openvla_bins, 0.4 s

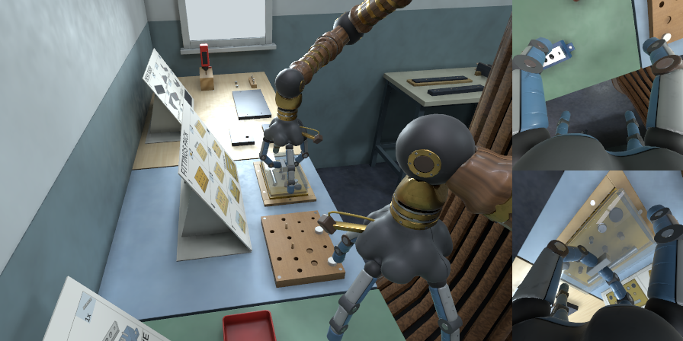R 86 -9 1120, -3 83 56, -99 6 -13, 9, tips 0 -14 160, 116 0 177, 0 15 160, -116 0 177. L 211 209 561, 2 83 56, -52 -47 71, 195, tips 0 110 179, 110 0 179, 0 -110 179, -110 0 179. Base. Camera 672, -2 -83 -56

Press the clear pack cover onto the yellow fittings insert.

127 120 123 128 128 128 0 128 128 128 128 128 128 128 128 128 128 128 128 127 128 128 128 128 128 255 128 128 128 128 128 128 128 128 128 128 128 128 128 128 128
